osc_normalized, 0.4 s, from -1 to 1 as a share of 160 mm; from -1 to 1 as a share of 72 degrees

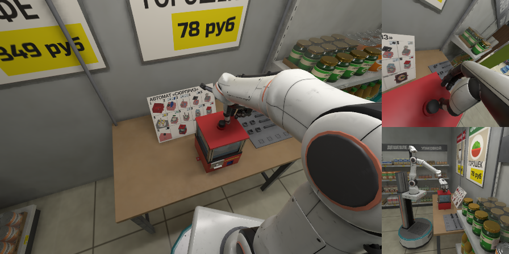R 583 85 292, 0 1 -100, 85 -52 0, 35, tips 18 42 175, 34 99 178, 8 99 178, -14 57 94, -30 55 85. Base. Camera 17 171 869, 63 12 -77, 19 -98 0

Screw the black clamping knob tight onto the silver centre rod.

[-0.093, 0.125, 0.004, 0.000, 0.000, 0.000, 0.30, 0.015, -0.044, 0.007, 0.000, 0.000, 0.000, 0.000, 0.000, 0.000, 0.000, 0.000, 0.000, 0.000, 0.000, 0.000, 0.000, 0.000, 0.000]
